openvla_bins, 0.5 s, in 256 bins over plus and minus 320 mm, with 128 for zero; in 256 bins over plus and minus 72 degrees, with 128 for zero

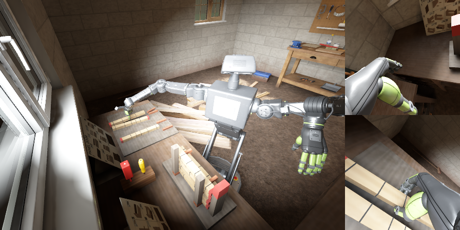R -401 19 1430, 4 81 58, -51 -48 71, 30, tips 15 23 124, 23 68 125, 6 68 125, -9 40 61, -21 40 55. L 506 177 635, 4 81 59, 32 -57 76, 96, tips 15 12 123, 21 -106 124, 4 -106 125, -13 -107 122, -28 -104 102. Base. Camera 896, -3 -81 -59

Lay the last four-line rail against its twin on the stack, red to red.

140 112 98 127 106 112 40 128 128 128 128 128 128 128 128 128 128 128 127 128 128 127 128 128 128 128 128 128 255 128 128 128 128 128 128 128 128 128 128 128 128 128 128 128 128 128 128
